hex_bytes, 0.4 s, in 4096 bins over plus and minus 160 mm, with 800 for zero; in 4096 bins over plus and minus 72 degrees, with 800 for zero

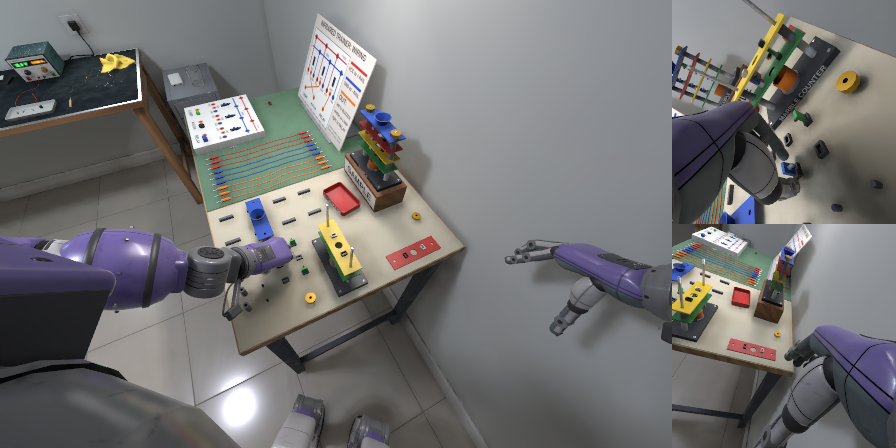R 322 405 154, -17 98 -3, -16 0 99, 96, tips 15 -12 123, 21 106 124, 4 106 125, -13 107 122. L -143 583 296, -11 93 36, -88 8 -48, 14, tips 15 -26 124, 16 -67 126, 7 -43 68, -10 -41 61. Base. Camera 606, 0 82 58, 100 0 0

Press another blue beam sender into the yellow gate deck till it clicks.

8008008008008008000008008008008008008008008008008008008007A47F97217E983B82FDA08008008008008008007FC7FF82680080F824800800800
